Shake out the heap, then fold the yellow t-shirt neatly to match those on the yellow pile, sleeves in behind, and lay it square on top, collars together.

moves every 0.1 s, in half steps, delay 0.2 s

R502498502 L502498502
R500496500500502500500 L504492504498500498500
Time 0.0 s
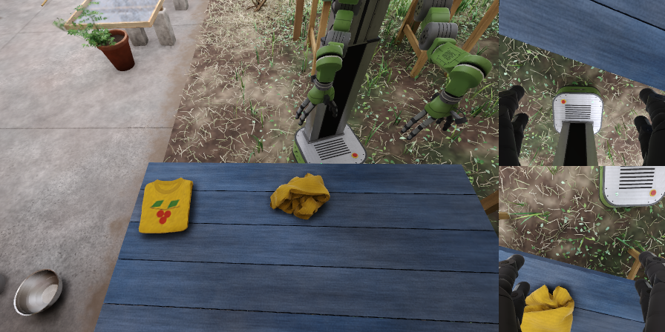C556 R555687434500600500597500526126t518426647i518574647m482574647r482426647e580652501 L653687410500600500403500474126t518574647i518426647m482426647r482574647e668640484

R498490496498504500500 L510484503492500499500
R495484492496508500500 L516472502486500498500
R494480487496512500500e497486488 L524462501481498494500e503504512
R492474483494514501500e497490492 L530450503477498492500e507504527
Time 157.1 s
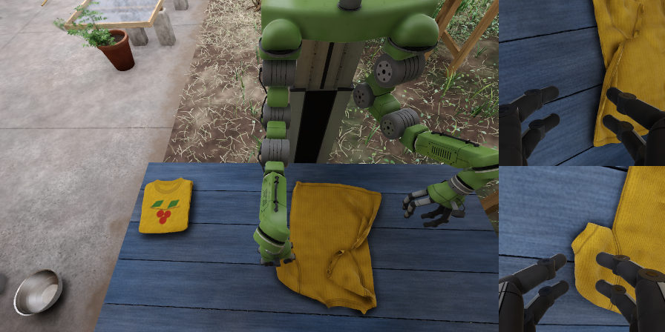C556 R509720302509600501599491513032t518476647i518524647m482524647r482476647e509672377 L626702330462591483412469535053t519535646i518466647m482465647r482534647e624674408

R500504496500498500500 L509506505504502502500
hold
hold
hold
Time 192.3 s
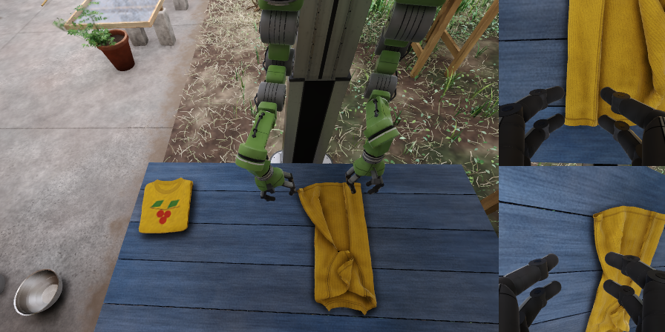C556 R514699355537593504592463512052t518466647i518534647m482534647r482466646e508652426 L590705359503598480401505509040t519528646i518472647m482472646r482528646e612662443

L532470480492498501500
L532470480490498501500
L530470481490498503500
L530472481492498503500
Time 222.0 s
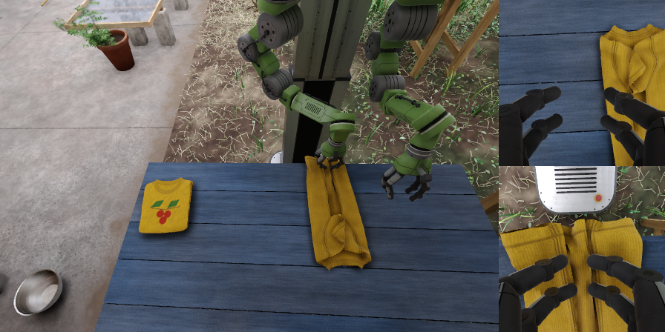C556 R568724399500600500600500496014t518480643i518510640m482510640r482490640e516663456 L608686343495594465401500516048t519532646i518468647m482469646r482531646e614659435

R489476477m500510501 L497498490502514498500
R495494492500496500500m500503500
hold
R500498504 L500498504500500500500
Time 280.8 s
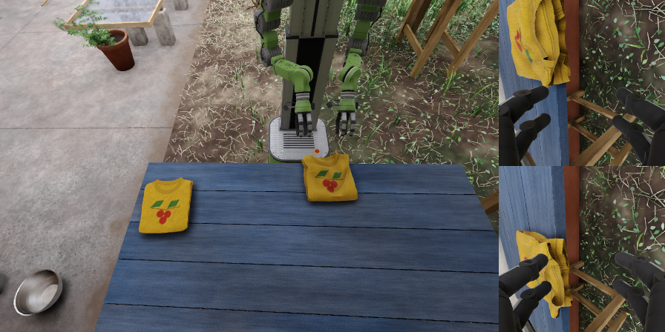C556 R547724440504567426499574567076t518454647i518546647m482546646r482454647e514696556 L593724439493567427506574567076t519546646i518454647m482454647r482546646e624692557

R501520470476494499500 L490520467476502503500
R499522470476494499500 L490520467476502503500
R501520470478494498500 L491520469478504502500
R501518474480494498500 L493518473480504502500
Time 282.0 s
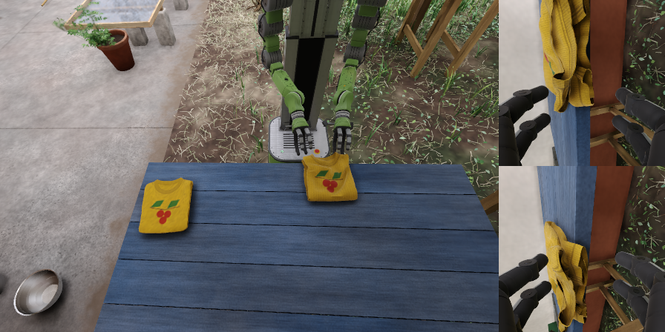C556 R547733425512538408495593537076t518454647i518546647m482546646r482454647e515700555 L588733423487538408506593537076t519546646i518454647m482454647r482546646e622698552

R501500494t500495500i500505500m500505500r500495500 L499500494t500505500i500495500m500495500r500505500
R503500488498506500500 L499500488498502502500
R502502484498508500500 L498500484498504502500
R504502479498510498500 L498502482498506500500
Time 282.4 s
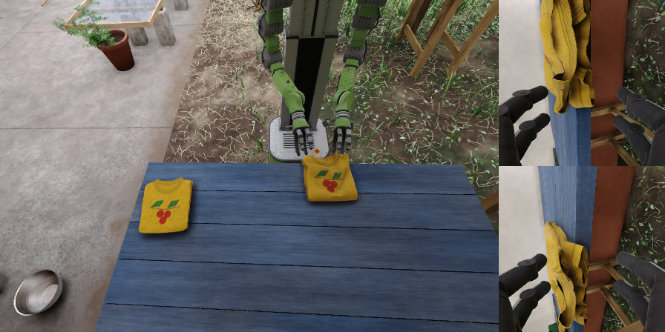C556 R547733424511537408495593537082t518451647i518549647m482549646r482451647e515700553 L588733422486537408506593536082t519549646i518451647m482451647r482549646e621698551

R506502477498510498500 L498502478496506500500
R506500477496508500500 L497502476496504500500
R504500477498508500500 L497500476498504500500
R503498475 L496498478
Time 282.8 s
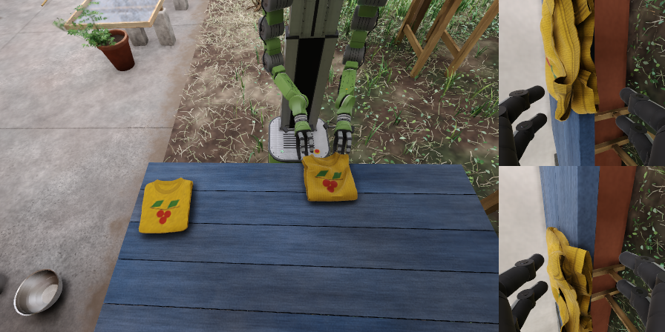C556 R548733419505535406499594535085t518449647i518551647m482551646r482449647e517701548 L588733417482535408506594534085t519551646i518449647m482449647r482551646e620698547

R501498476 L496498478
R502500478 L496498478
R502498478498500500500 L496498478
R500498480 L494498481
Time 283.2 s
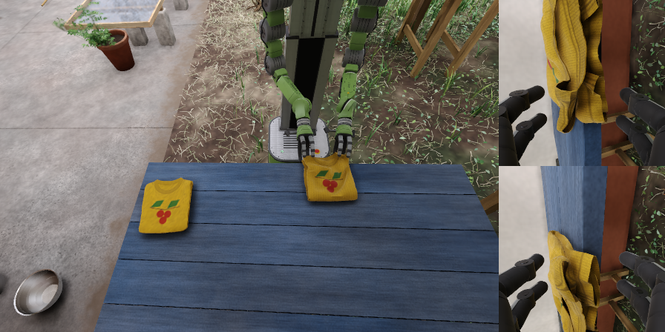C556 R548734413502535406499594535085t518449647i518551647m482551646r482449647e519702542 L587734412481534408507594534085t519551646i518449647m482449647r482551646e618699542

R500498482 L494500485
R500498486 L497498488
R501498492 L499498492
R500498498 L500498496
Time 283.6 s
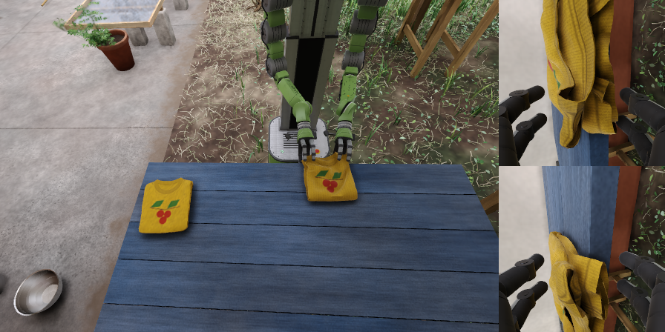C556 R549734409502534406499594534085t518449647i518551647m482551646r482449647e521701539 L586734407481534408507594534085t519551646i518449647m482449647r482551646e617699538

hold
hold
R500500502
Rt500505500i500497500m500497500r500503500 Lt500495500i500503500m500502500r500497500
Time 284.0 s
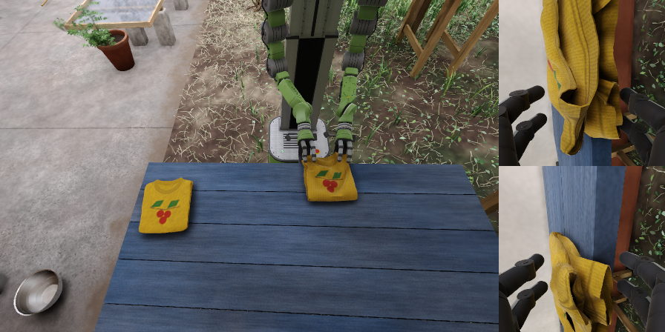C556 R549733408502534406499594534085t518449647i518551647m482551646r482449647e521701538 L586734406481534408507594534085t519551646i518449647m482449647r482551646e617699537

R500498502t500511500i500492500m500491500r500508500 L498496502t500489500i500508500m500508500r500491500
R500496504t500514500i500488500m500488500r500512500 L498496504t500486500i500512500m500511500r500487500
R500494504t500509500i500488500m500488500r500512500 L500494504t500491500i500512500m500511500r500488500
R502494504i500501500m500488500r500512500 L500492504t500495500i500512500m500512500r500501500
R502492504t500506500m500488500r500512500 Lt500493500i500512500m500512500
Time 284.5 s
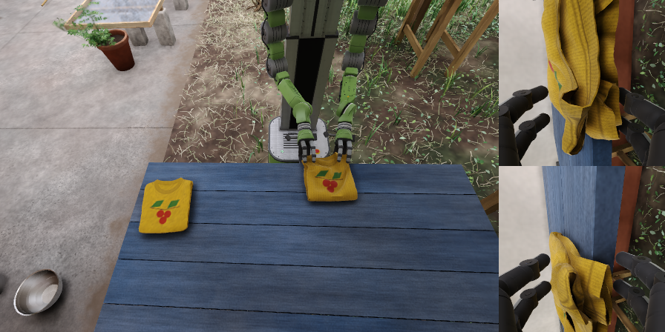C556 R549733408502534406499594534067t518461647i518544647m482542646r482457647e521701539 L585734407481535408507594534066t519539646i518457647m482457647r482544646e617699538

Rt500511500m500499500r500512500 L498496502t500489500i500512500m500512500
R500492502t500503499i500492499m500493499r500504499 L500498504t500495500i500507499m500507499r500489500
R500492504t500511497i500475496m500478495r500516495 L501496506t500485496i500522493m500522493r500469495
R501492506t500519493i500460490m500461488r500528489 Lt500475491i500535485m500535485r500453487
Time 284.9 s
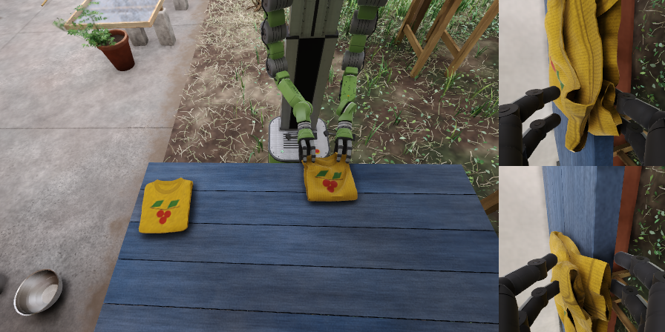C556 R549733408502534406499594534060t518469647i518546647m482539647r482471647e521701539 L585732407481535408507594534043t519530647i518471647m482470647r482546646e617699538

Rt500521494i500463490m500464489r500528490 L498490504t500473490i500535484m500536484r500453484
R502488500t500518495i500468491m500473491r500522492 L498482502t500483494i500522491m500522491r500457485
Rt500506500i500485498m500490499r500509499 L498478502t500492498i500509498m500504501r500465489
R500494502t500497503i500503504m500498502r500502502 L498478502t500496500i500503501m500496504r500471492
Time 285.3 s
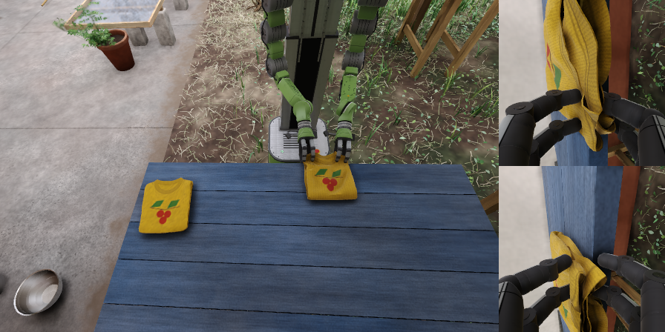C556 R549732410501535406499594535012t518488641i518517640m482512640r482490640e520701540 L586734408481536409507593535004t519514642i518493639m482498637r482536647e617699539

Rt500494504i500511506m500502503r500498503 L496478504t500499501i500499502m500492505r500475494
R499496508t500494504i500511505m500502502r500498503 L496478504t500500501i500497502m500490505r500478495
R499494508i500508503m500502502r500498502 L497480506t500502501i500495502m500490504r500479496
Ri500506502r500498501 Lt500502501i500494502m500492503r500480496
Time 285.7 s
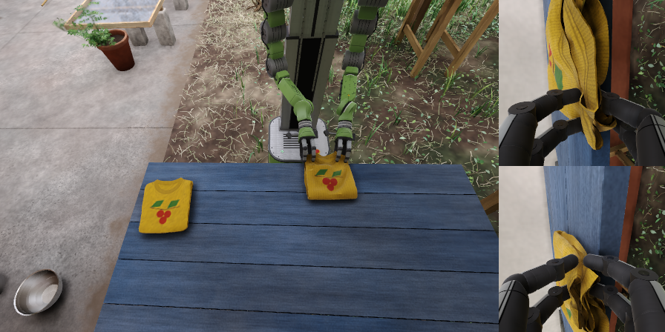C556 R550731409502534406499594534010t518487644i518513643m482514644r482488644e520701540 L586733408481535408507594534007t519515644i518491642m482494641r482540649e618699540

R499496506m500501501r500499501 L499486508t500503501i500494502m500493502r500480497
R500498502t500492501i500506502m500509501r500490501 Li500496502r500489499
Rt500490501i500507501m500511501r500488501 Lt500502501i500497502m500497502r500496500
Ri500506501m500509501 Lm500498501
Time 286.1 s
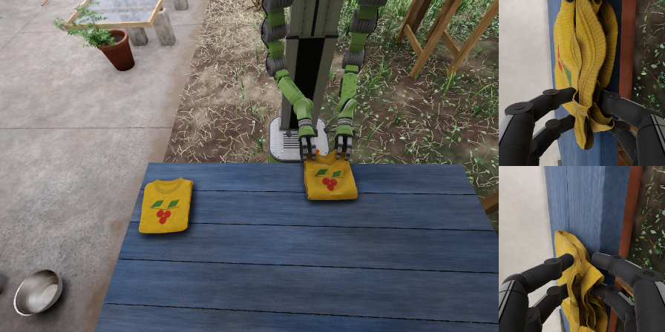C556 R549730411502534406499594534019t518484646i518520645m482516646r482486646e520701540 L585729409480534408506594533016t519518645i518485645m482485645r482525646e618698540

Ri500506501m500505500 Lr500501501
Ri500507502 L500502502
Ri500508502
Ri500508502 L500498502
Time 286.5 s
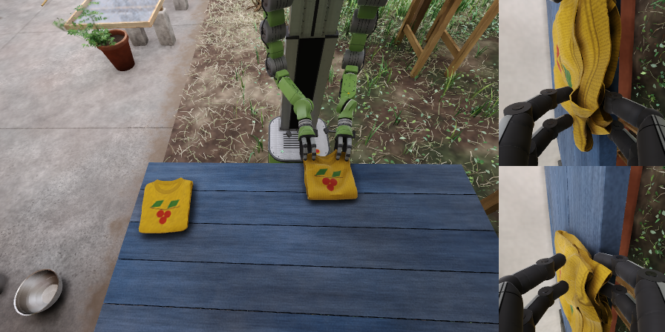C556 R550730410502534406499594534031t518474647i518521645m482526647r482475646e520701540 L585730409481534408507594534020t519519646i518483646m482482646r482521646e618698540

Ri500509502
R500500502i500510502 L500500500
Ri500511502
R500498500i500511502 L500498500
R502494500i500511502 L500494500
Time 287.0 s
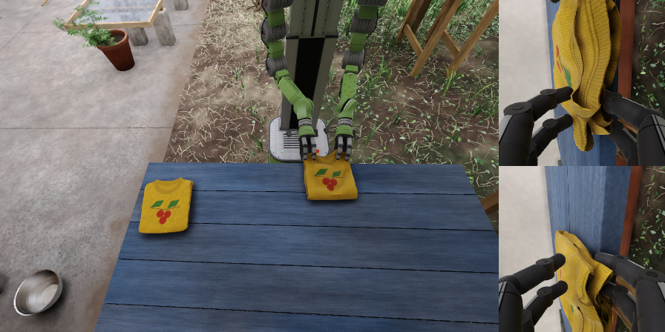C556 R550730410502534406499594534032t518474647i518523646m482526647r482474646e520701540 L585730409481534408507594534020t519519646i518483646m482482646r482521646e618698540

R502490500 L500492500
R502488498i500509502 L500490502
R504488496 L500492502r500501500
R505492493 L500494500
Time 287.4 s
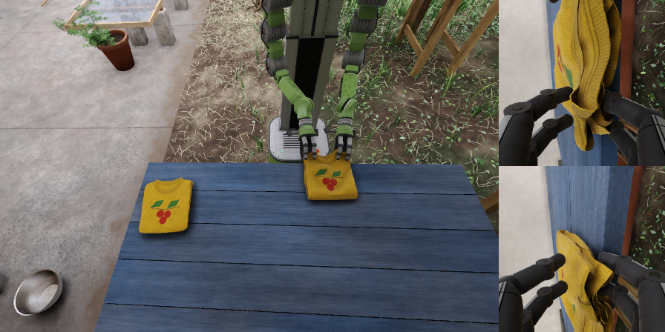C556 R550728410502534406499594534038t518474647i518528647m482526647r482474646e520701540 L585729409481535408507594534020t519519646i518483646m482482646r482523647e618698540

R505496489i500503501
R505496487i500501501 L500496498
R503498490i500501501
Ri500500501
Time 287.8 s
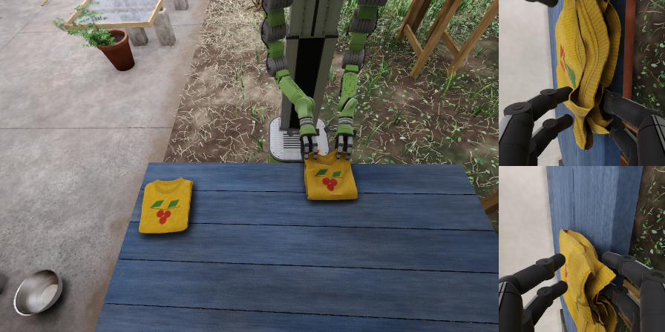C556 R551727408501534406499594534040t518474647i518530647m482526647r482474646e521701538 L585728409481534408507594534020t519519646i518483646m482482646r482524647e618698540

R500500500
Ri500501500
Ri500501500
Ri500500499
hold
R500500500 L498498500
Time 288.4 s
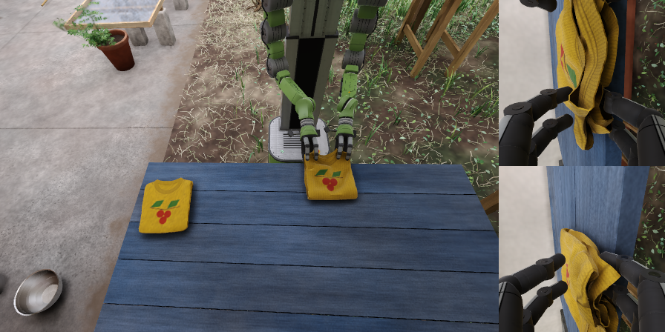C556 R551727407502534406499594534037t518474647i518528647m482526647r482474646e521701538 L585728408481534408507594534020t519519646i518483646m482482646r482524647e618698540

Ri500499500
R498498500
hold
hold
Ri500499500
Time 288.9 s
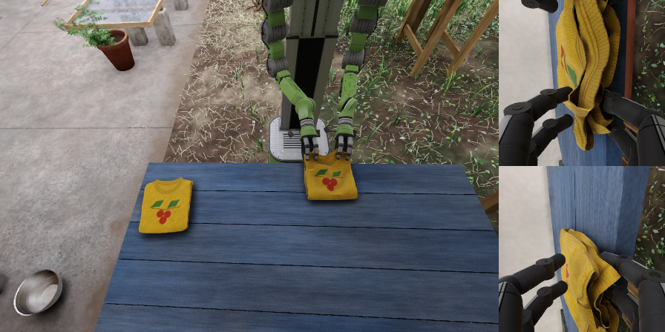C556 R551727407502534406499594534037t518474647i518527647m482526647r482474646e521701538 L585728408481534408507594534020t519519646i518483646m482482646r482524647e618698540

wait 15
Rt500505500i500495500m500495500r500505500 Lt500495499i500507498m500507498r500493498
Lt500486495i500520492m500519493r500480493
R500500502t500505500i500495500m500495500 Lt500477490i500531483m500531484r500468485
Rt500505500i500495500m500495500r500505500 Lt500476488i500531481m500531482r500467483
Rt500505500i500495500m500495500r500505500 Li500529482m500527484
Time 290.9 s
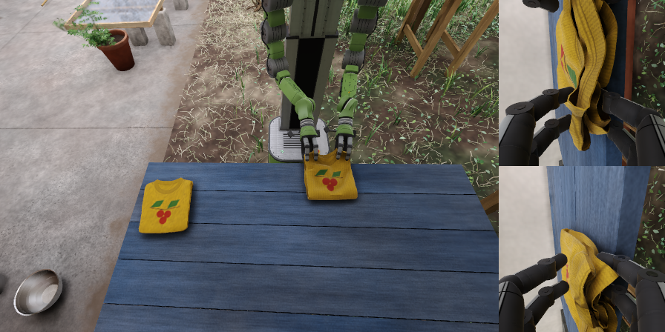C556 R551727407502534406499594534028t518478647i518522647m482523647r482478646e521701538 L585728408481534408507594534005t519513644i518491643m482492643r482514643e618698540

Rt500505500i500495500m500495500
Rt500505500i500495500m500495500r500505500 Lt499479489
Rt500505500i500495500m500495500r500505500 Li500530482m500527484
Rt500505500i500495500m500495500r500505500
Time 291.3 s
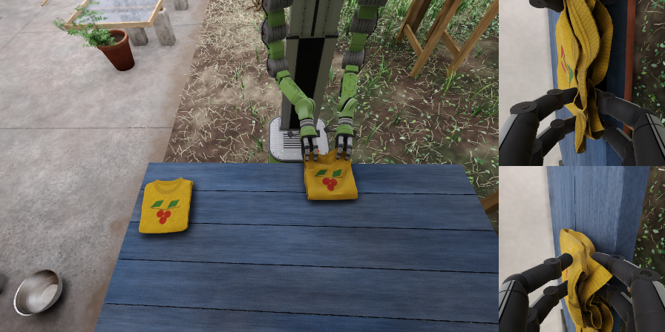C556 R551727407502534406499594534017t518484647i518517647m482518647r482483646e521701538 L585728408481534408507594534003t519511644i518491643m482493642r482512643e618698540

Rt500505500i500494500m500495500r500505500 Lr500472485
Rt500505500i500494500m500494500r500505500
Rt500505500i500494500m500494500r500505500
Rt500505500i500494500m500493500r500506500
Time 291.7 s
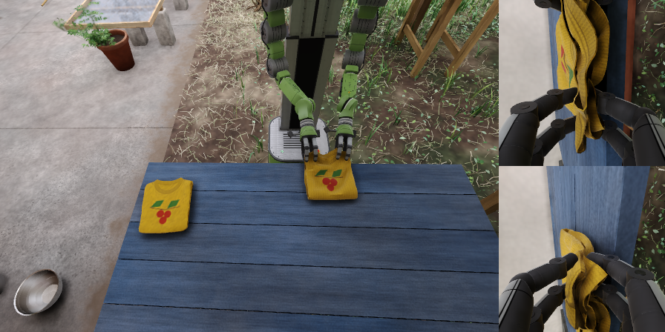C556 R551727407502534406499594534006t518490647i518512647m482513647r482488647e521701538 L585728408481534408507594534003t519511644i518491644m482493643r482512643e618698540

Rt500506500i500492499m500492499r500506500
Rt500507499i500491498m500491498r500507499
Rt500504498i500494497m500494497r500504498
Rt500514493i500480490m500479490r500519491
